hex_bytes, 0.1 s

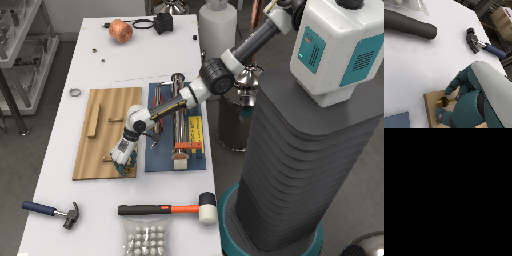R -242 1102 749, 0 100 0, -60 0 -80, 14, tips 16 27 124, 15 68 125, 7 43 74, -10 40 66, -22 39 60. Base. Camera 1870, 0 76 66, 100 0 0

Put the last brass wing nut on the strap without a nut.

800800800800800800E137FD8487FC7FB7CA800800800800800800800800800800800800800
